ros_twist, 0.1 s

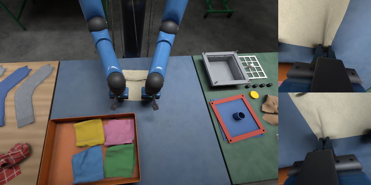R 495 -60 13, 0 0 -100, 1 100 0, 12. L 491 103 13, 0 0 -100, 1 100 0, 21. Base. Camera 738 10 704, -39 5 -92, 0 100 6

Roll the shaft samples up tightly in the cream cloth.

right_twist: {linear: {x: 0.001, y: 0.006, z: 0.000}, angular: {x: 0.00, y: 0.00, z: 0.00}}
right_gripper: {position: 0.006}
left_twist: {linear: {x: -0.001, y: -0.017, z: 0.000}, angular: {x: 0.00, y: 0.00, z: 0.00}}
left_gripper: {position: 0.011}
cmd_vel: {linear: {x: 0.000, y: 0.000}, angular: {z: 0.00}}
